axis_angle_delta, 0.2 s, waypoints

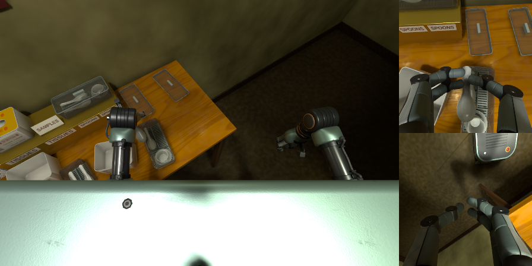R 365 -365 144, -1 1 -100, 8 100 1, 5, tips 0 -11 145, 12 11 147, -12 11 147. L 477 293 177, 45 29 -85, 50 -87 -4, 5, tips 0 13 129, 12 -9 130, -12 -9 131. Base. Head 0 65. Camera 115 -7 834, 41 0 -91, 0 -100 0

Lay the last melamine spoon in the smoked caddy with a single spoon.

right position: -0.1 0.3 0.1; rotation: -0.99 -0.16 0.00 0.2; gripper: 0.5; thumb: 0.0 0.0 0.0; index: 0.0 0.0 0.0; middle: 0.0 0.0 0.0
left position: -0.1 0.3 0.0; rotation: -0.97 -0.16 -0.20 0.3; gripper: 0.2; thumb: 0.0 -0.2 0.0; index: 0.0 0.1 -0.1; middle: 0.0 0.1 -0.1
base: 0.6 -2.4 -3.1
